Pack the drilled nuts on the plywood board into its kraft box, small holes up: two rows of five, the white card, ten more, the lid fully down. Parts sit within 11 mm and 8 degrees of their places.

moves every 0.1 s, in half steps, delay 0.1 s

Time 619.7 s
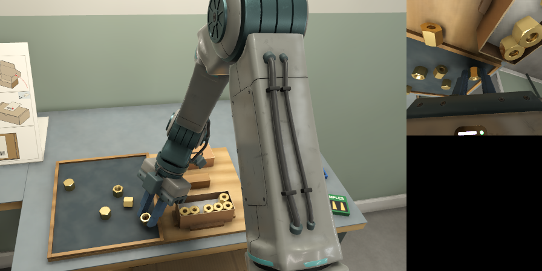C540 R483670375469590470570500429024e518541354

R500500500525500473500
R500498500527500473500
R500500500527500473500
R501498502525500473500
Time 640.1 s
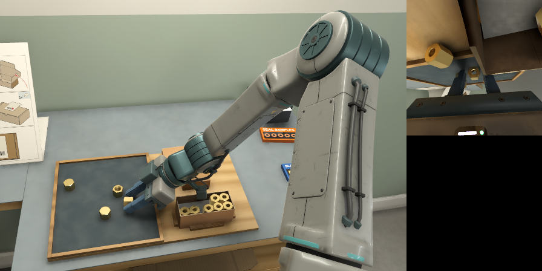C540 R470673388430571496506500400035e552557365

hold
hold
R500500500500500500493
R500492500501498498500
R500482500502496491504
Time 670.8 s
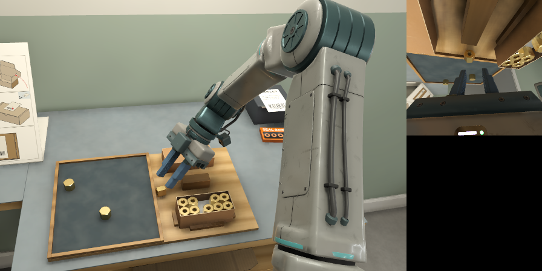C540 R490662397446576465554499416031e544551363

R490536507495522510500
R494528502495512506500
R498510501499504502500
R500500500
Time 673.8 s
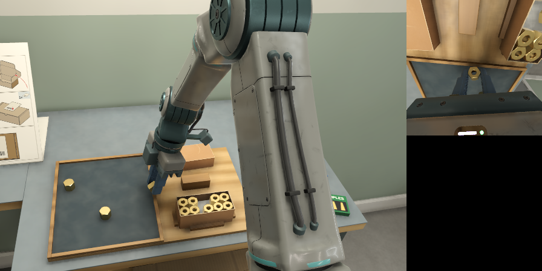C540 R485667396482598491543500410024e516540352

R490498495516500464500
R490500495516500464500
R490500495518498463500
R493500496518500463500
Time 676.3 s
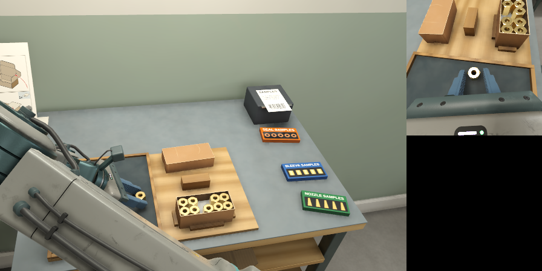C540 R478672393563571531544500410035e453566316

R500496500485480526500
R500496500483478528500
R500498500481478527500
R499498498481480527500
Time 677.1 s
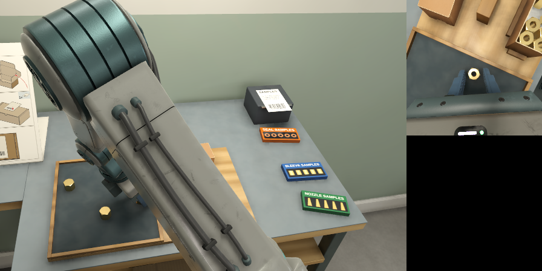C540 R477671393525594523568500427035e476544330

R499498498477478522500
R499496498475480522500
R498496501475480520500e594498561
R500498500476482518500
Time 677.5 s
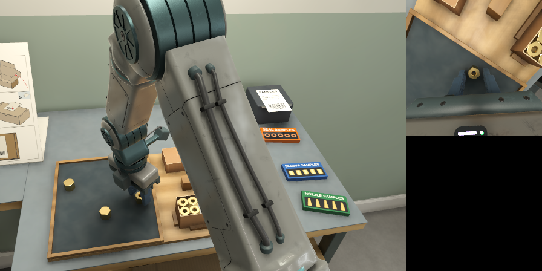C540 R477671392507599509579500438035e494540341

R500498500485488511500
hold
hold
hold
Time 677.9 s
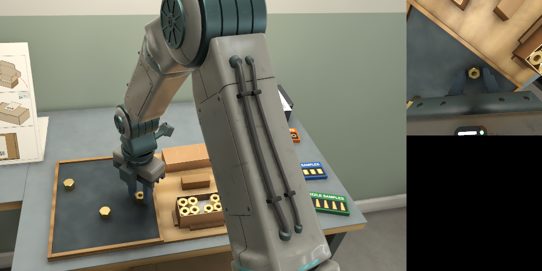C540 R477671392500600500583500444035e505540348

R501500502500500500481
hold
R500500500
R500500500500500500492
R502496499
R504474499500498500492
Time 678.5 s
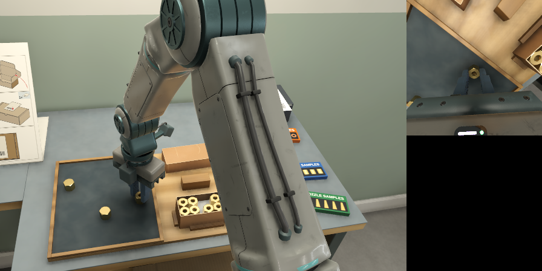C540 R477671393500600500583500444021e505540349

R510450497500496500500
R528440496500484500500
R546448492500470500500
R558468493500462500500
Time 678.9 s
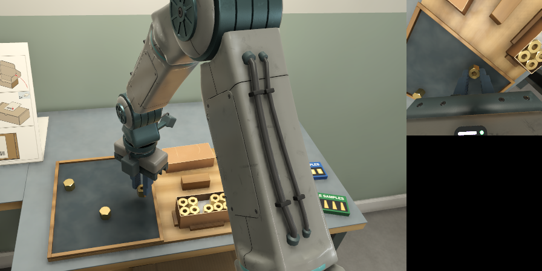C540 R480662392500600501586500448021e509535344

R562486490500462500500
R560496492500462500500
R560498492500462500500
R562496490499462498500
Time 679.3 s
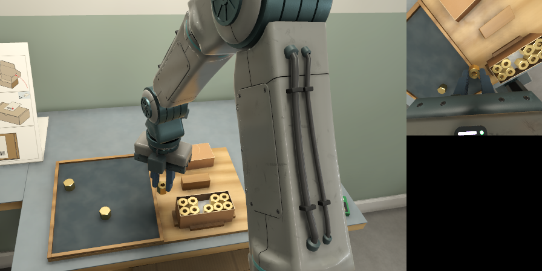C540 R492658390500600501596500474021e519530342

R562498490499462498500
R560498492500462500500
R560498492500462500500
R556496491498464501500
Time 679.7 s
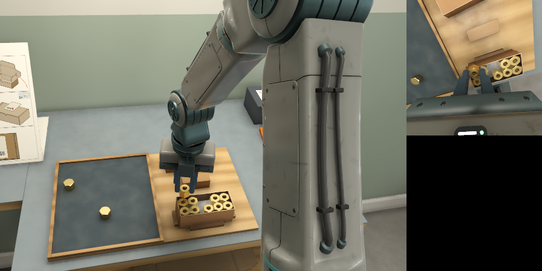C540 R506658388500600501600500505021e530528340

R546498492499470498500
R528498496500482500500
hold
hold
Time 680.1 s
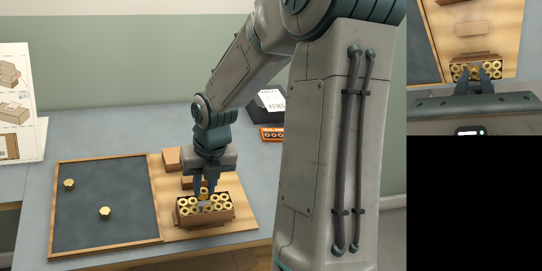C540 R514657387500600500598500522021e535527339

hold
hold
R500510500
R500520500
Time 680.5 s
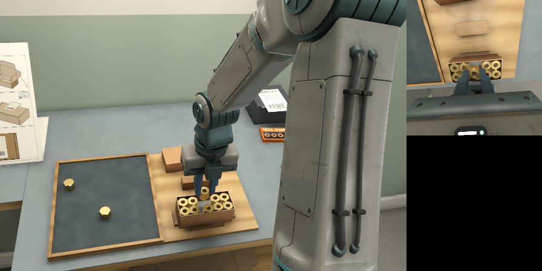C540 R514657387500600500597500522021e535527339

R500524500
R500522500500498500500
R502520501
R503516503
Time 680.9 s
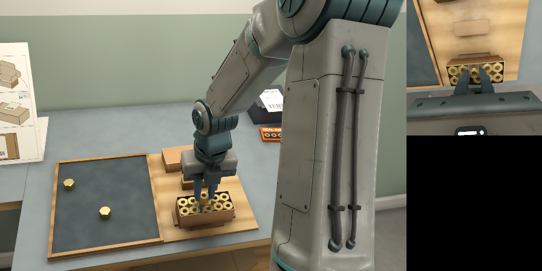C540 R514662387500600500597500523021e534529342

R501510502
hold
R500500500
hold
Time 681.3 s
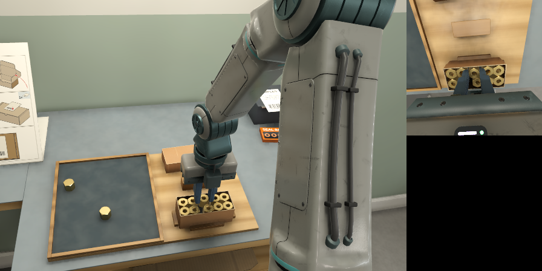C540 R514664387500600500597500523021e534531344

R500500500500500500540
R500500500500500500540
R500500500500500500530
hold
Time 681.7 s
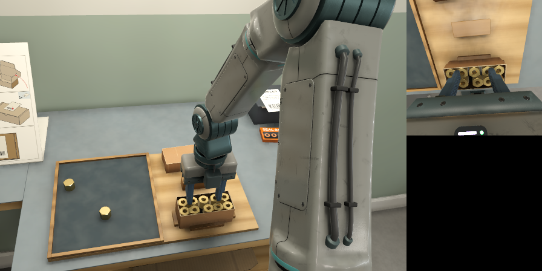C540 R514664387500600500597500523061e534531344

hold
hold
R501496502500502500500
R500488506500506500500
R498480513500514500500
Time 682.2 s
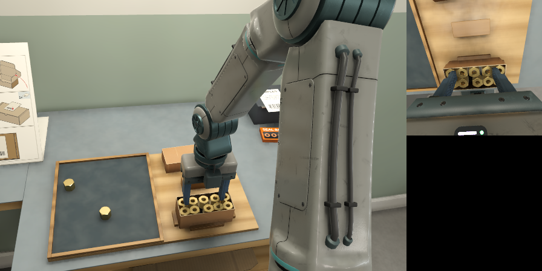C540 R514664387500600500597500523072e534531344

R494484521500524500500
R492496530500532500500
R491502534500536500500e491514517
R490502536500538500500e491514517
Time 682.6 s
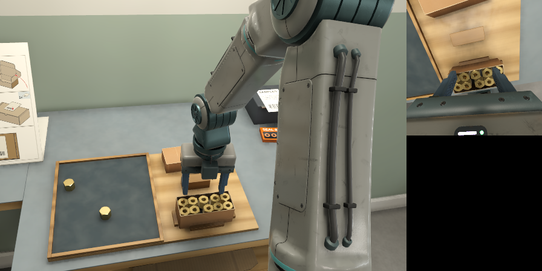C540 R513661391500600500600500507072e532530344

R491502534500536500500
R491502534500536500500
R491502534500536500500
R491502534500538500500
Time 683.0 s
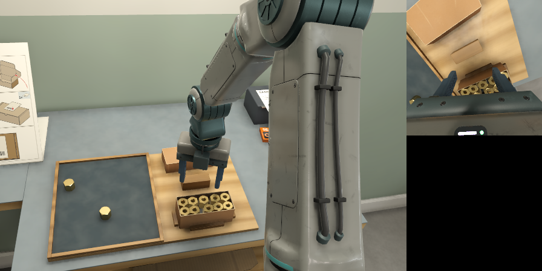C540 R512662399500600500598500481072e530533347

R490502535500538500500
R490502536500536500500
R491502534500536500500
R491502534500536500500
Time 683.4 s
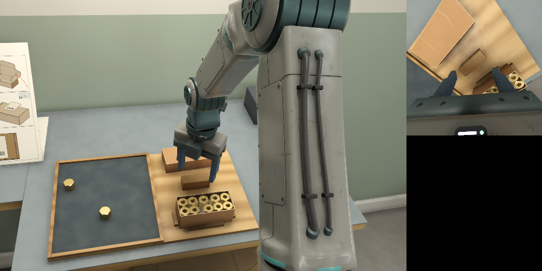C540 R510662407500600500588500452072e525537351

R491502534500536500500
R491502534502536499500
R492500536502538499500
R491500534500536500500
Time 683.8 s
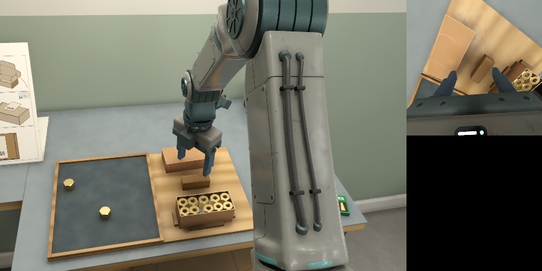C540 R508662413501600500574500433072e522540354

R492502536500536500500
R491504534500536500500
R490502535500536500500
R491502534500536500500
